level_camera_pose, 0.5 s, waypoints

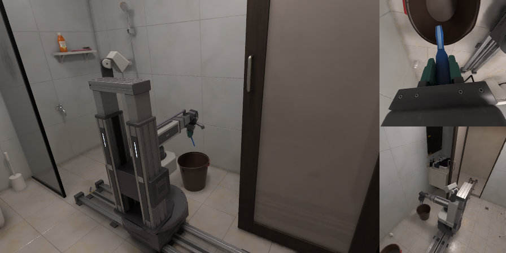R -34 731 1648, -17 98 5, -23 1 -97, 27. Base. Camera 1228, -2 37 93, 100 5 0
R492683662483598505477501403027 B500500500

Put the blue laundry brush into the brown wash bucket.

R492715662484599504477501403000
